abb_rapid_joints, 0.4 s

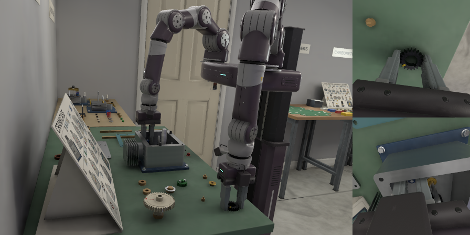R joints -22 59 32 79 0 10 112, 409 -47 63, -1 0 -100, -100 0 1, 20. L joints 47 54 57 68 -24 0 65, 265 410 13, 0 0 -100, -100 4 0, 42. Torso joints 902. Base. Camera 699 1017 426, -35 -91 -23, -94 34 8
T_ROB_R: MoveAbsJ [-22.1,59.4,31.9,78.7,0.0,10.2,112.0], vmax, fine, tool0;
T_ROB_R: g_MoveTo 19.8;
T_ROB_L: MoveAbsJ [47.1,54.0,57.4,68.3,-24.2,0.2,64.7], vmax, fine, tool0;
T_ROB_L: g_MoveTo 42.0;
Set_torso [901.8];
Set_base [0.0,0.0,0.0];

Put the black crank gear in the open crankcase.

T_ROB_R: MoveAbsJ [-22.1,55.2,32.2,81.8,0.0,11.0,112.0], vmax, fine, tool0;
T_ROB_L: MoveAbsJ [47.1,49.3,57.2,73.3,-23.9,0.3,64.4], vmax, fine, tool0;
T_ROB_L: g_MoveTo 32.1;
Set_base [-0.1,-0.1,0.0];
